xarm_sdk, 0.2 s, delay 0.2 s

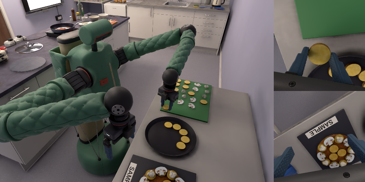R 643 -492 223, 0 0 -100, 8 100 0, 110. L 622 -24 67, -1 1 -100, 99 -15 -1, 43. Camera 920 -825 775, -44 69 -58, 84 54 1
right.set_servo_cartesian([642.7, -492.0, 223.0, -180.0, -0.2, 175.2])
right.set_gripper_position(850)
left.set_servo_cartesian([622.1, -24.5, 66.6, -179.5, -0.4, 81.3])
left.set_gripper_position(334)

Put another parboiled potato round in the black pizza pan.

right.set_servo_cartesian([642.9, -492.3, 223.0, -180.0, -0.2, 175.2])
left.set_servo_cartesian([640.2, -116.2, 52.4, -179.9, 0.1, 74.0])
left.set_gripper_position(313)
